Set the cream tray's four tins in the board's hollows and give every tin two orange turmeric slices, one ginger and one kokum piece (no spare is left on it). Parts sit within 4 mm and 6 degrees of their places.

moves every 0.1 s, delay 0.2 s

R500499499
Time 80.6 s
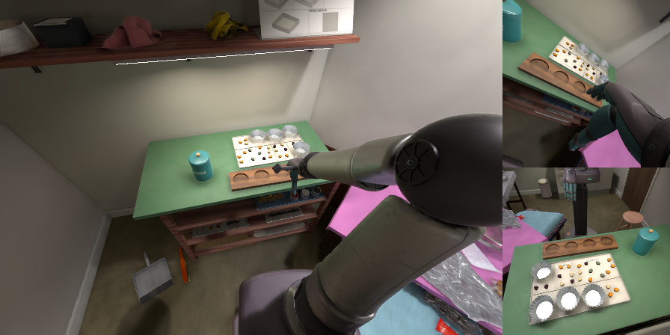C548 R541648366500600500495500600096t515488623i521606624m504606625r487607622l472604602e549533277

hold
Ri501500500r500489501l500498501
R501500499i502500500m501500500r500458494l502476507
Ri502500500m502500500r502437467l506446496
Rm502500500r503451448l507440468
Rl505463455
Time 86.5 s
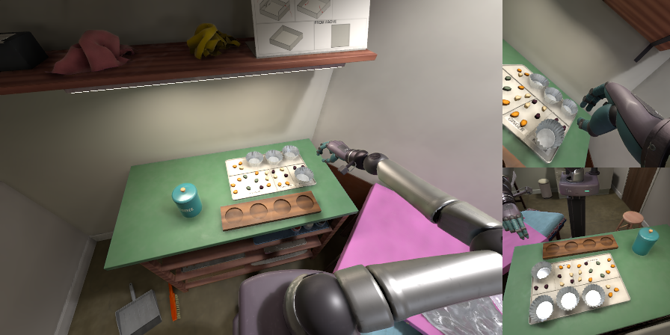C548 R581650401478588542458453578020t515529624i524564625m506564626r490540566l479539560e620592276

R499522499e500523500
R499529499e501529501
R499531499e501530501
R499529499e501529501
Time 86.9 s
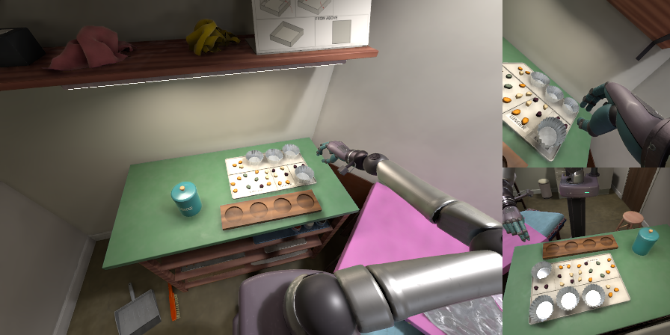C548 R581650401478588542458453578020t515529624i524564625m506564626r490540566l479539560e620593276

R499525499e500526500
R499525499e500526500
R499525499e500526500
R499524499e500525500
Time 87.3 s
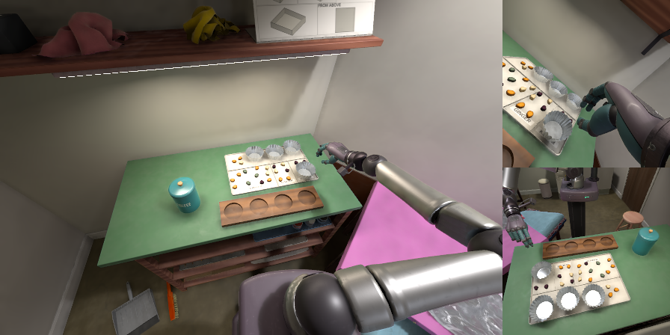C548 R581652401477588542458453578020t515529624i524564625m506564626r490540566l479539560e620594277

R499523499e500524500
R499523499e500524500
R499523499e500524500
R499523499e500524500
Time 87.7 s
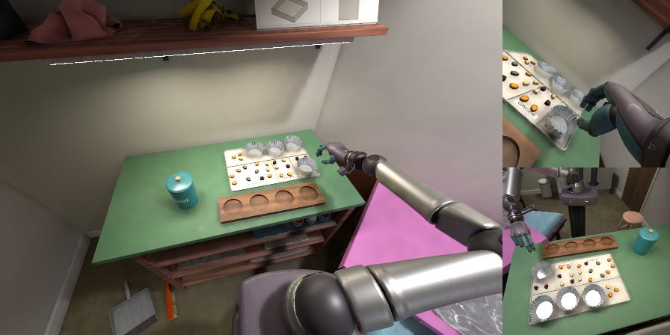C548 R581652401477588542458453578020t515529624i524564625m506564626r490540566l479539560e620595277

R499522499e500523500
R499521498e499522500
R500520498e499522499
R500515499e498518499
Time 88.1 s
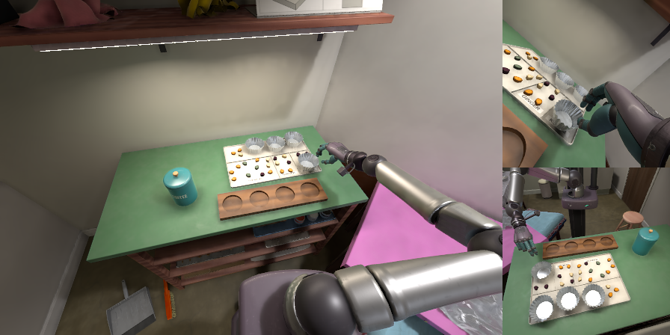C548 R581652401477588542458453578020t515529624i524564625m506564626r490540566l479539560e620594277

R499508499e499511499
R499503499e499504500
Re500501500
hold
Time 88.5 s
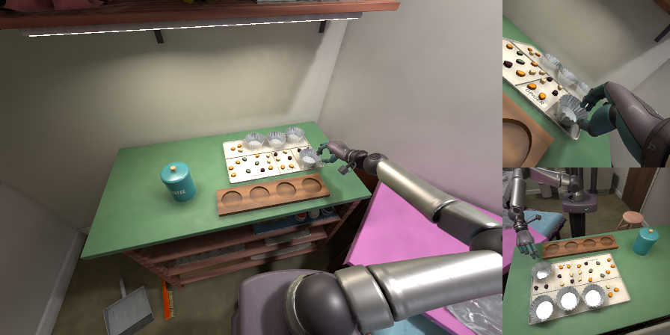C548 R581650401478588542458453578020t515529624i524564625m506564626r490540566l479539560e620593276

hold
R498508501
R497517504
R495524506
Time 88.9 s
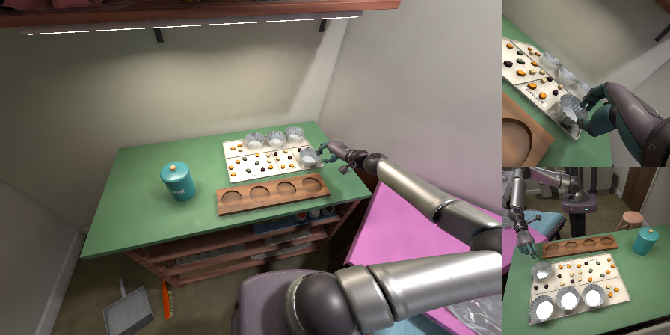C548 R581650401478588542458453578020t515529624i524564625m506564626r490540566l479539560e620592276

R495526507
R495524506
R496521505t500504500i500496500m500494499
R496517504
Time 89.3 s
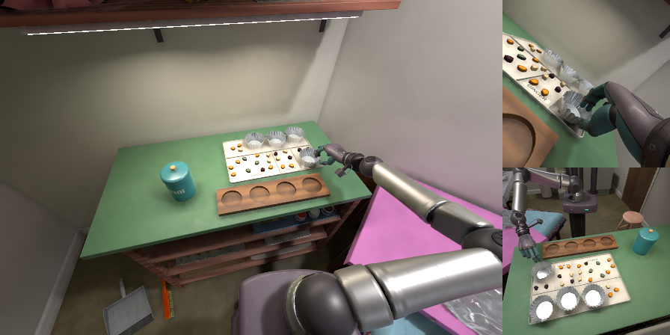C548 R580656403477588542458453578020t515529624i524564625m506564626r490540566l479539560e620597279

R497512503t500504500i500496500m500495500
Rt500504500i500496500m500496500
Rt500504500i500496500m500496500
R499500499t500504500i500496500m500495500
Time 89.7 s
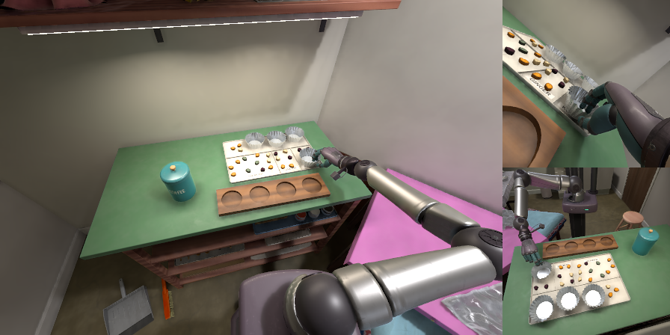C548 R579663405477588541458453578011t515533624i524560625m506559625r490540566l479539560e621601282

Rt499504500i500495500m500496500
Rt499504500i500495500m500495500
Rt500499500i500495500m500501500
Rt501505498i499499499m500498499l500500499
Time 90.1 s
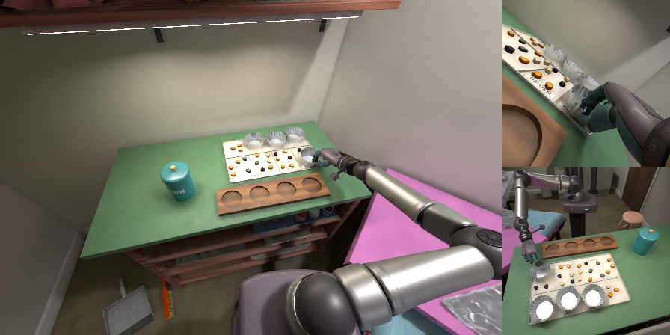C548 R579663405478588542458453578003t516537624i524556625m506554625r490540566l479539560e621602282

Rt501512496i498498498m500495497r500500497l500500497
Rt502516494i498496497m500492496l501500497
Rt501514495r500500497
Ri499493498r500500497l501501498
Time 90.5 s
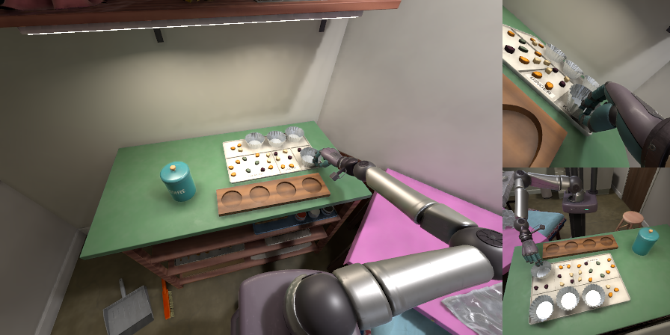C548 R579663405478588542458453578001t515537624i524553625m506554626r490540566l478539559e621602282

Rr500500497l501500498
Rr500500497l500500498
Rr500500497l500500498
R499497499
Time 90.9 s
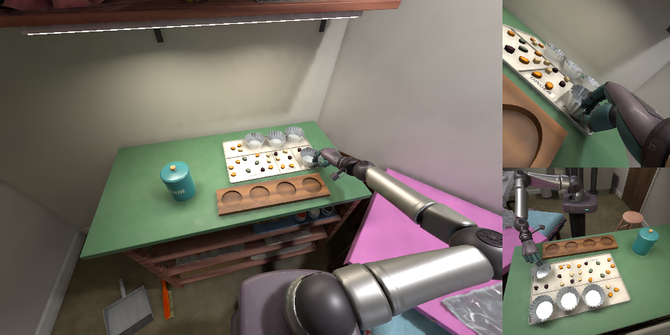C548 R579663405478588542458453578000t516539624i524554625m507553625r490540562l479540556e621602282

R499487499r500501497l500501498
R497476498500499499500
R488470493500495499500
R476471487500489500500m498492496r499501499l500501499
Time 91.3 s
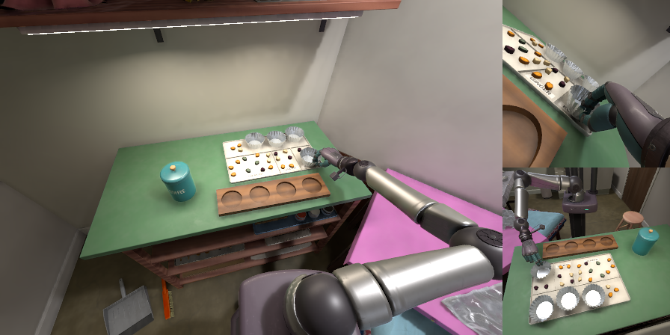C548 R578663405477588541458453578000t516539624i524554625m507553625r491540558l479540553e621601282

R459479479499481500500
R446488473500475500500
R437494468500471500500i499494497r500502499
R434498466500469500500
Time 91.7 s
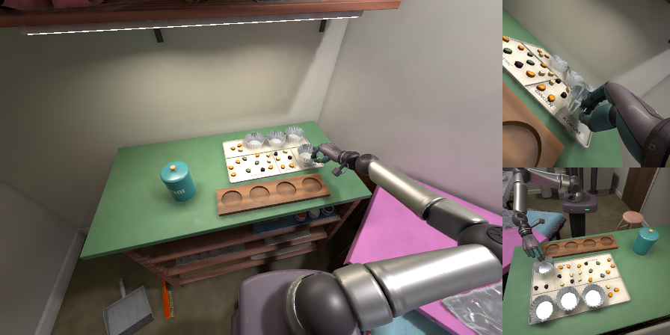C548 R572654402474588539451453573000t515539624i524554625m506553625r490541557l478541552e620596281

R432498466500468500500
R432499466500468500500
R431499466500468501500
R432499465500468500500
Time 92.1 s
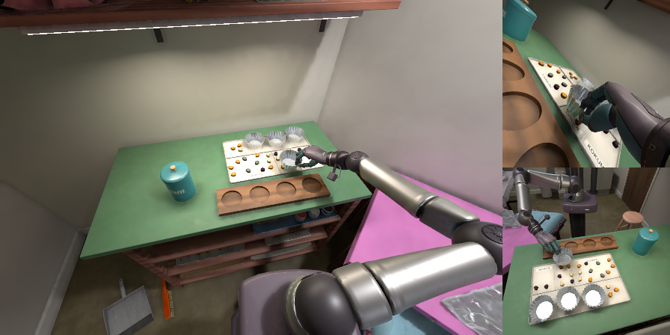C548 R551653391463589528429454553000t515539624i524554625m506553625r490543556l478542551e620598284

R431499465500468500500
R431499465500468500500
R431499466500468500500
R431499466499468500500
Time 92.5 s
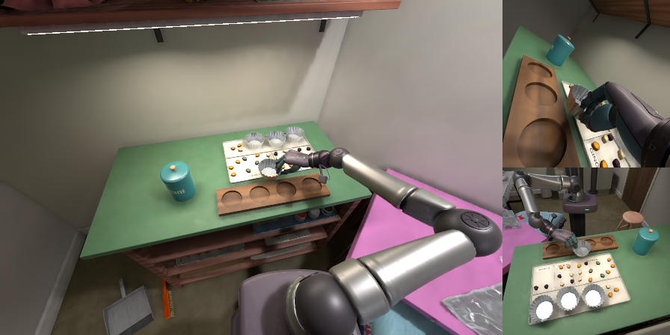C548 R532653381456589516416454529000t515539624i524554625m506553625r490543556l478542551e617600294

R432500467500469500500
R436502468500471501500e468512549
R447507473500476501500e471514541
R461511480500482501500e476514532
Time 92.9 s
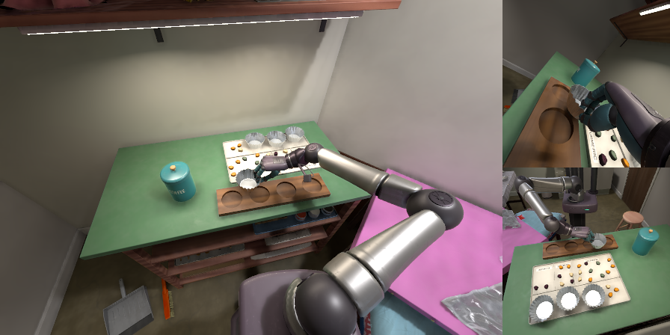C548 R507653368454589497412454494000t515539624i524554625m506553625r490543556l478542551e609602309

R477510488500489500500e484510520
hold
hold
hold
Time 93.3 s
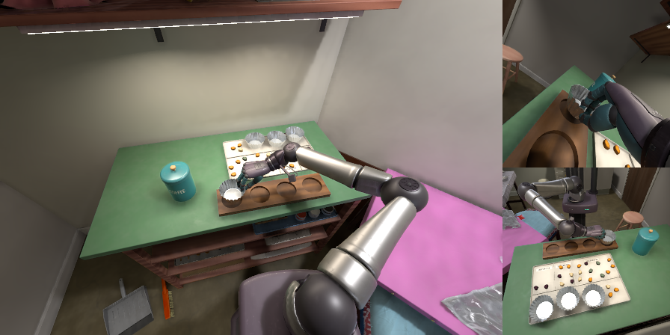C548 R492655361455588486416453473000t515539624i524554625m506553625r490543556l478542551e601606320

hold
hold
hold
R501499500
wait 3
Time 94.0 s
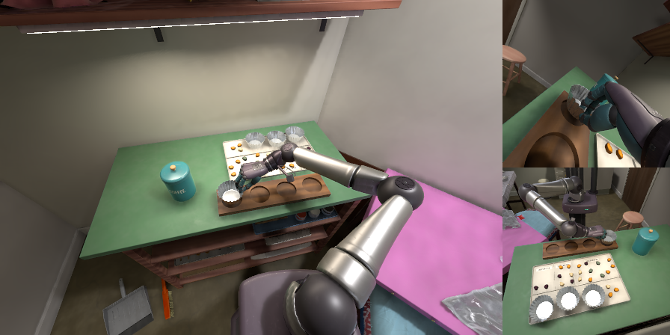C548 R491656360456588485416453472000t515539624i524554625m506553625r490543556l478542551e600606321

R500503499
R500506499
R500510499
R500512499
R500512499
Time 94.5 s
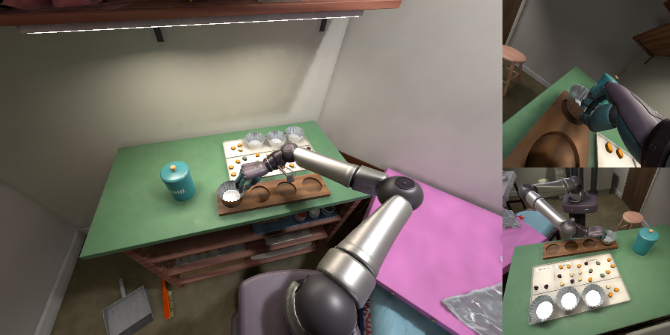C548 R492656360456588486416453472000t515539624i524554625m506553625r490543556l478542551e600607321

R500511499
R500509499
R500506499t500509497i499496499m500494497
Rt500503499i500499500m500498499
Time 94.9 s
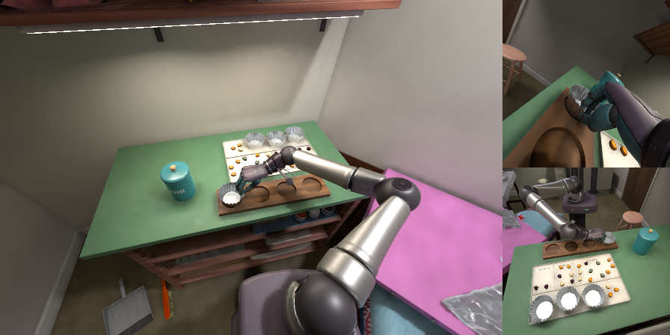C548 R492660360456588485416453472000t515539624i524554625m506553625r490543556l478542551e600609321

R500501499t500499500i500501500m500501500
Rt500497500i500503500m500503500
Rt500495500i500505500m500505500
R500500499t500494500i500506500m500508500r500498504l500499502
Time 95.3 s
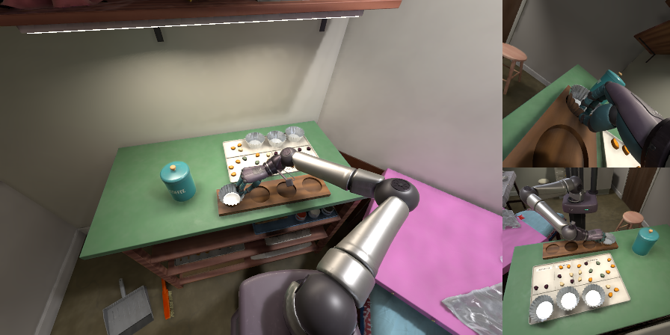C548 R492662360456588485416453472002t515538624i524555625m506554625r490543556l478542551e600610321

Rt500497500m500506500r500499503l500498505
Rm500503500r500498507l500499503
Rr500500504l500500502
Rr500500504l501500502
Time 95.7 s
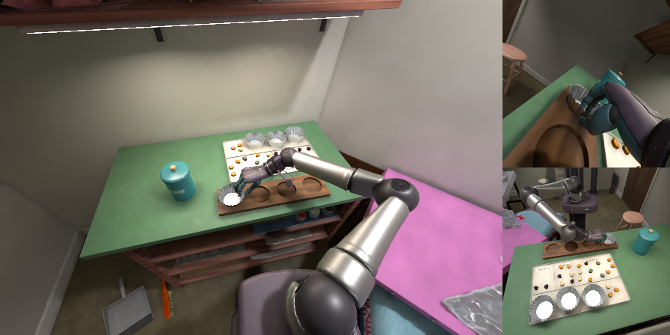C548 R492662360456588486416453472014t515532624i524561625m506562625r490542559l478540554e600610321

Ri499500500r500500502
Rr500500502l500500502
Rr500500502l500500502
hold
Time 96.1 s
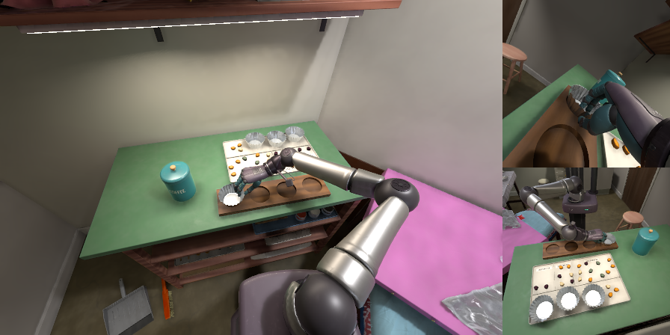C548 R492662360456588485416453472014t515532624i524562625m506562625r490541564l479540557e600610321

Rr500499501
R502494500
R506484501l500499501
R510473503500501500500t500497500i500503500m500502500
R513465505
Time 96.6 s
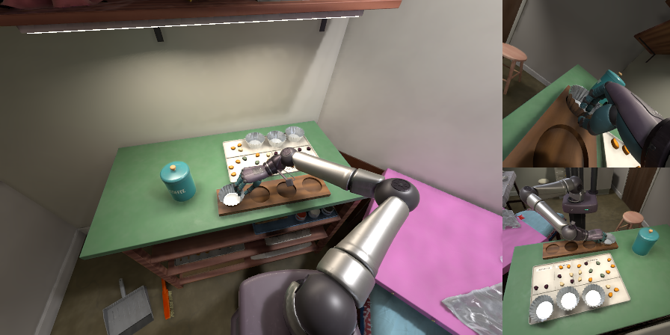C548 R492661360456588485416453472014t515532624i523562625m506562625r490540566l478540559e600610321

R515466515500505500500l501500500
R518472530500512500500
R520481546500519500500
R522487560500525500500
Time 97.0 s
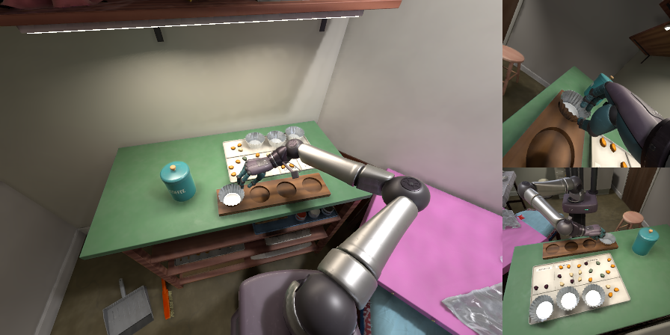C548 R496651364455588487415453475020t515529624i523564625m506564625r490540566l479539559e602604319

R524492569500529500500
R525494573500531500500
R525494575500532500500
R524494575501532500500
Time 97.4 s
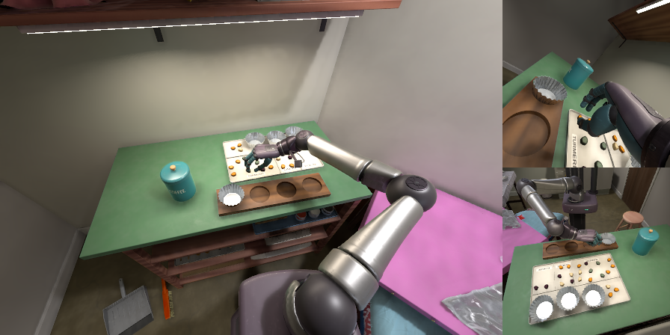C548 R503647384453589499412453499020t515529624i523565625m506564625r490540566l479539559e602601317

R524495576501533500500
R524495576501533500500
R523496574501532500500
R520500571501530500500
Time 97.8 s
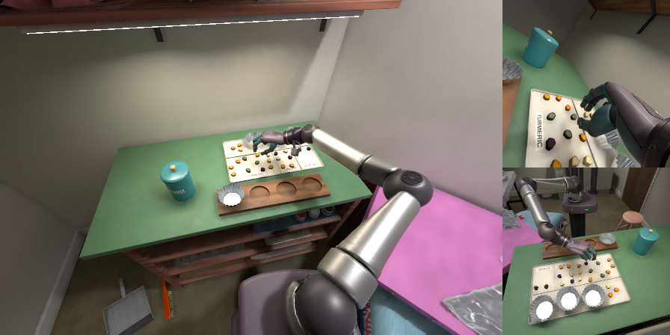C548 R511646409456588515417453530020t515529624i523565625m506564625r490540566l479539559e600599319

R514507561501525500500
R507514546501518500500
R502516529501511499500
R500512514
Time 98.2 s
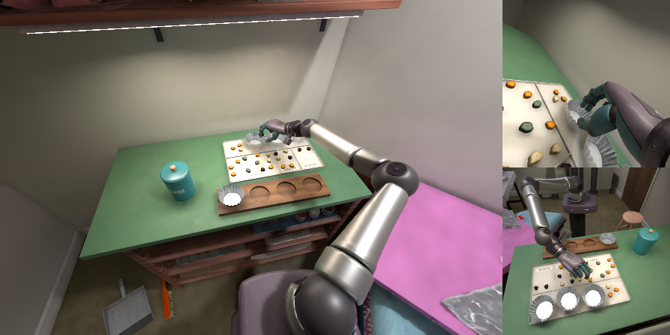C548 R517646432463588528430453554020t515529624i523565625m506564625r490540566l479539559e594597324

hold
hold
hold
R499500499
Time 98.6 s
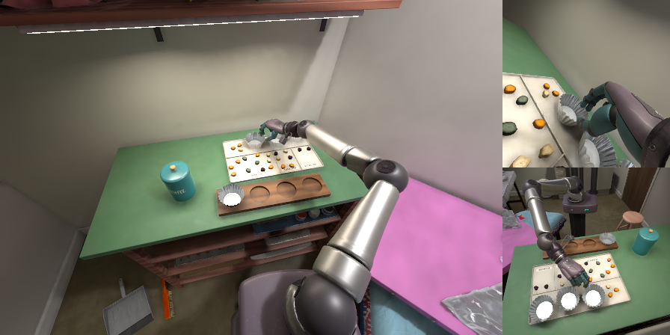C548 R518650437465589531434454559020t515529624i523565625m506564625r490540566l479539559e590598328

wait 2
R498506500
R497513501
R495520502
R494523503500501501500
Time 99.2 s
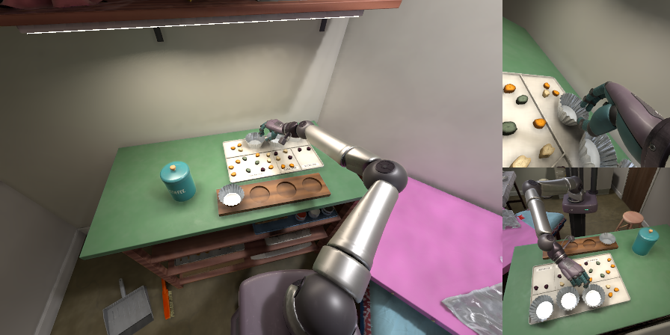C548 R517651437466589531434454559020t515529624i523565625m506564625r490540566l479539559e590599328

R494523503
R494520504t500505500i500496500m500495500
R495516503500500500500
R496512502i500496500m500495500
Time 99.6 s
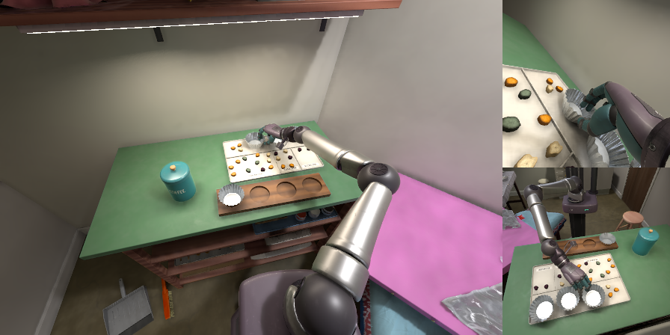C548 R515659439465588531434453559019t515529624i523564625m506564625r490540566l479539559e589604330

Rt500504500i500496500m500495500
Ri500496500m500495500
Rt500503500i500495500m500495500
Rt500504500i500495500m500494500
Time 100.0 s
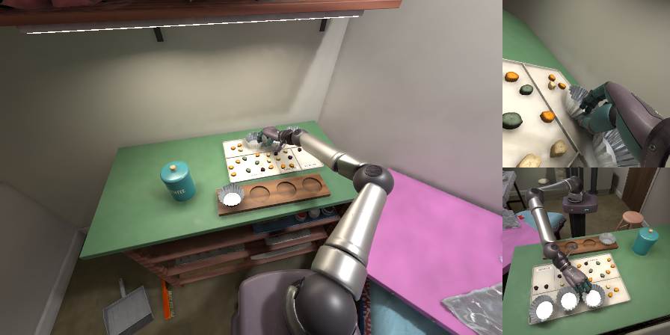C548 R514663440465588531434453559007t515535624i523559625m506557626r490540566l479539559e588607331

Ri500495500
Rt499500500m500499499
Rt500506498i499498499m500497498r500500499
Rt501512496i499497498m500495497r500500497l500500498
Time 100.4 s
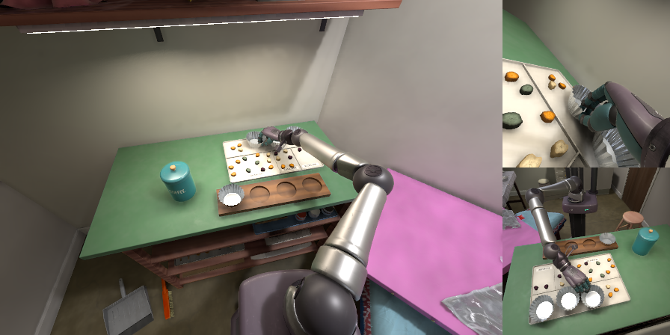C548 R514663440465588531434453559001t515537625i524554626m506552626r490540566l479539559e588608332

Rt502515494i499495497m499493496
Rt501513495r500500497l501500497
Rt501513495i499493497m499492496r500500497
Ri498493498r500500497l501501498
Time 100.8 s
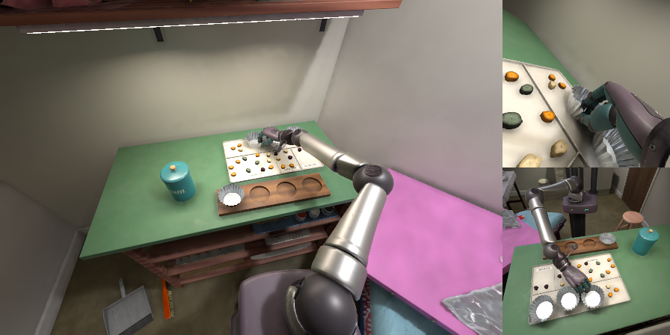C548 R514663440465588531434453559000t516539624i523554625m506552625r490540564l479539558e588608332

Rm500493497r500500497l500500498
hold
R500497499r500501497l500500498
R500487499
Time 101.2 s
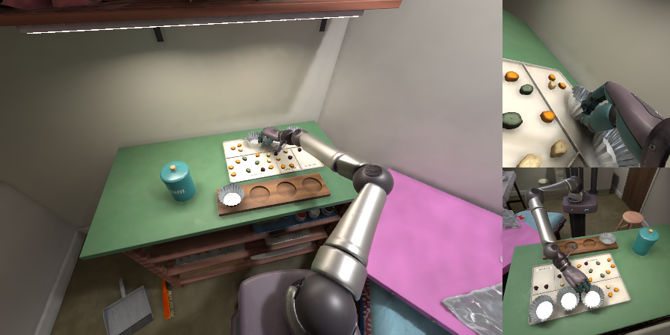C548 R514663440465588531434453559000t515539624i523553625m506552625r490540560l479539555e588608332

R500476496500499500500
R502469485500496500500r499501498l500501498
R503470470500492500500
R505478452500486500500e529492474
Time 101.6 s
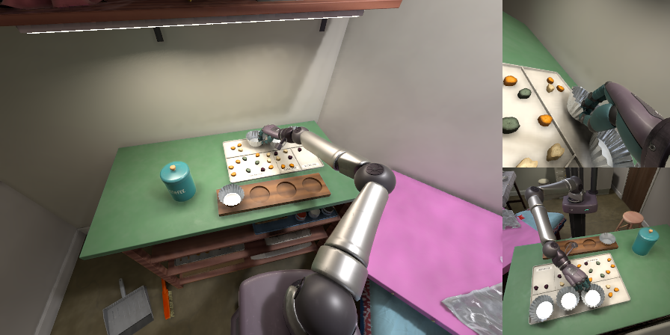C548 R514658439465588531434453559000t515539624i523553625m507552625r490541558l479540553e588605331

R507487437500481500500r500502499l500501499e535499469
R508493428500478500500
R508495423500477500500
R507496421500476500500
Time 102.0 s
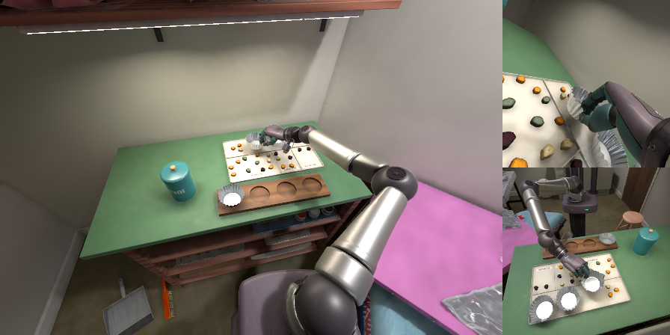C548 R516652424461588525426453548000t515539624i523553625m507552625r490542556l478541551e595601324

R507497420500476500500
R507497420500476501500
R507497420499476501500
R507497422499476500500
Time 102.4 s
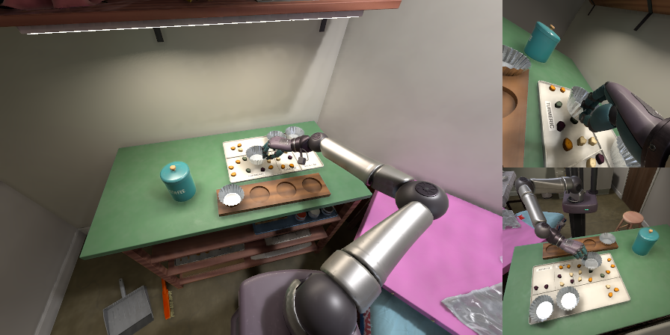C548 R518651402456589516417453530000t515539624i523553625m507552625r490543556l478541551e606601312

R506499425499476500500
R505505436500480500500
R504512449500484500500
R502519468
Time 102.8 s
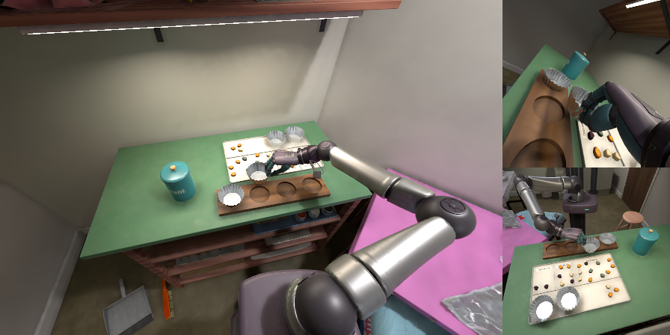C548 R520650377454588504412453508000t515539624i523553625m507552625r490543556l478541551e613602302

R501522483
R500521493
R500517497499499500500
R499514498
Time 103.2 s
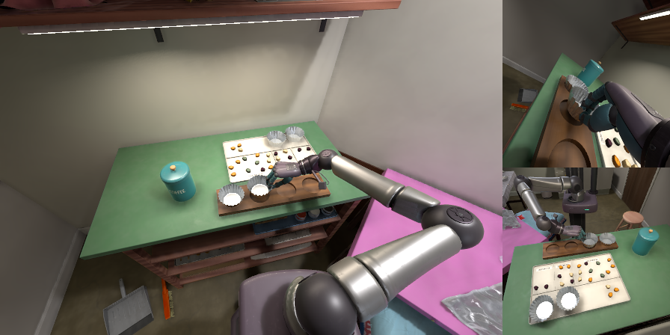C548 R521656364453588498412453496000t515539624i523553625m507552625r490543556l478541551e616604297

R499510499500499500500
R499508499
R500505499t501510497i499495498m499495497
Rt500503499i500498499m500498499
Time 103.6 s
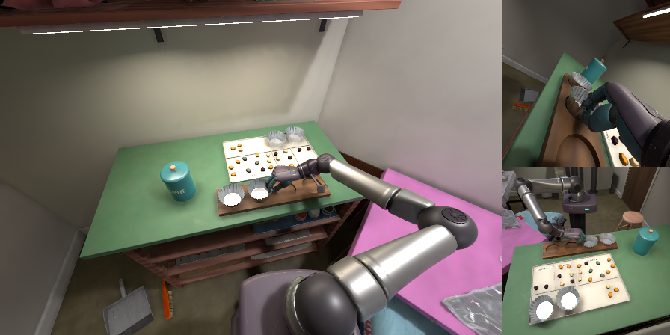C548 R521661363453588497412453495000t515539624i523553625m507552625r490543556l478541551e616607298

Rt500499500i500501500m500501500
Rt500497500i500504500m500503500
Rt500495500i500505500m500505500
Rt500493500i500507500m500510500r500498504l500499504
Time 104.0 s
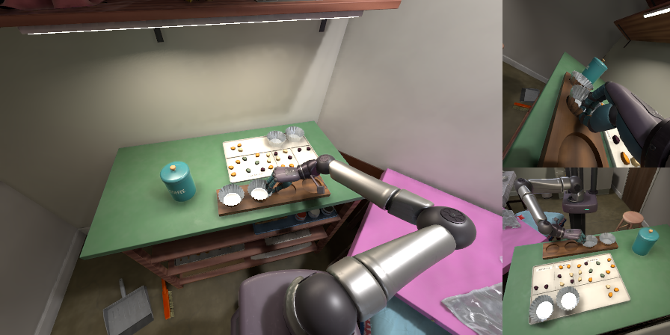C548 R521662363453588497412453495001t515537624i523554625m507553626r490543556l478541551e616608298

Rt500497500m500507500r500499504l500499503
Rr500498507l501498505
Rr500499504l500500503
Rr500500503l500500503
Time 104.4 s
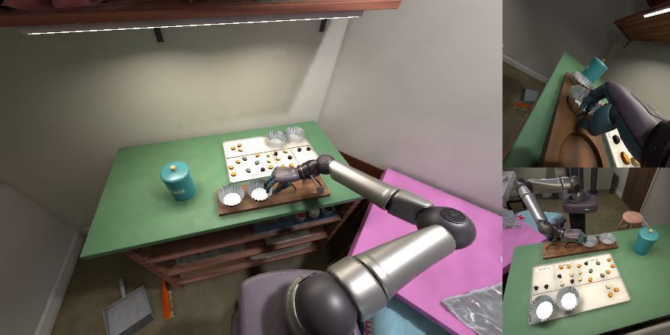C548 R521662363453588497412453495015t515532624i523561625m506562625r490542559l478540554e616608298

Ri501500500r500500502l500500503
Rr500500502l501500502
Rr500500502
Rr500500502l501500501
hold
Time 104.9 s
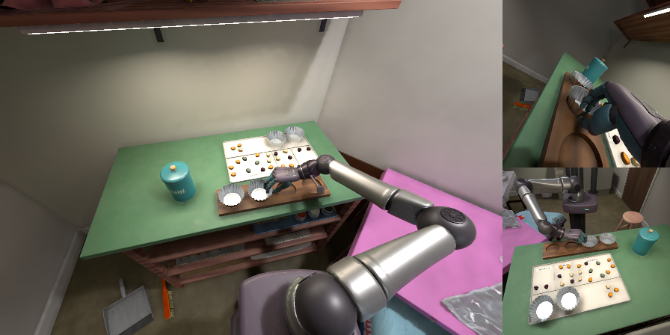C548 R521662363453588497412453495014t515532624i524562625m506562625r490541565l479540559e616608298

R501494499l500499501e501501498
R505484499
R509473501500501500500t500497500i500502500m500502500
R513465503
R515466512500504500500
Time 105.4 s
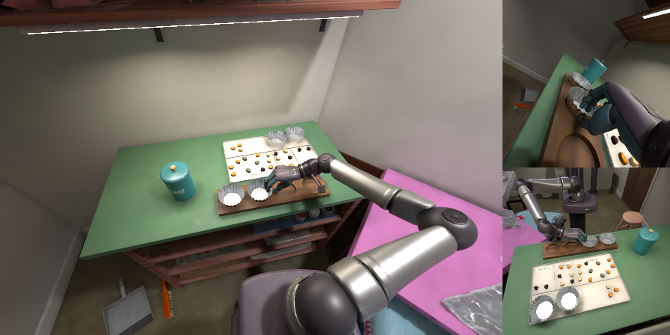C548 R522660363453588497412453495014t515532624i524562625m506562625r490541566l479539560e616608297

R517473527500509500500
R518481544500515500500
R520488559500521500500
R521492569500525500500
